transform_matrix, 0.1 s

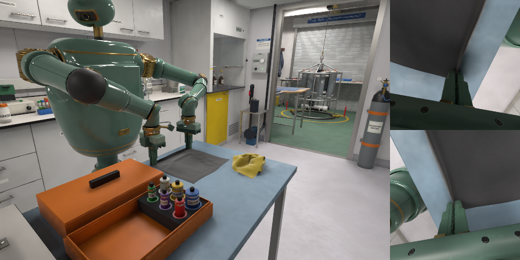R 315 1 13, 0 -1 -100, 99 -15 0, 2. L 333 223 13, 1 0 -100, -100 0 -1, 2. Base. Camera 906 -574 391, -53 79 -29, 83 56 0
right matrix: 0.152 0.988 -0.001 0.315 0.988 -0.152 -0.009 0.001 -0.009 0.001 -1.000 0.013; gripper: 0.002
left matrix: -0.001 -1.000 0.008 0.333 -1.000 0.001 -0.003 0.223 0.003 -0.008 -1.000 0.013; gripper: 0.002
base: 0.000 0.000 0.000

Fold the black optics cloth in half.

right matrix: 0.152 0.988 -0.001 0.320 0.988 -0.152 -0.011 0.000 -0.011 0.000 -1.000 0.016; gripper: 0.000
left matrix: -0.001 -1.000 0.006 0.338 -1.000 0.001 -0.002 0.223 0.002 -0.006 -1.000 0.016; gripper: 0.000
